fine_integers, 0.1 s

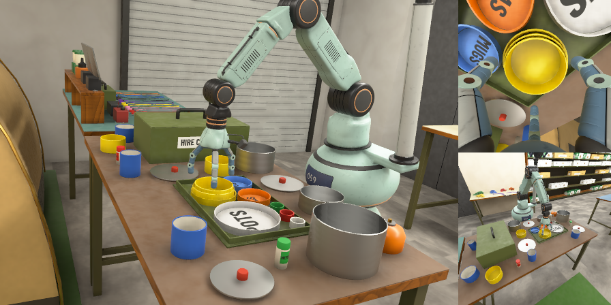R 489 22 78, -1 -1 -100, 98 18 -1, 129, tips 0 -73 147, 63 35 147, -62 35 147. Base. Camera 976 1065 490, -44 -85 -28, -90 43 9
48950,2234,7780,-20055,-24175,163,12868,0,-7292,14745,6307,3542,14723,-6248,3530,14721,0,0,0

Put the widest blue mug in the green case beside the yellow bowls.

50476,-956,9980,-19738,-24436,163,12974,0,-7323,14715,6352,3585,14678,-6297,3584,14676,-1,2,0
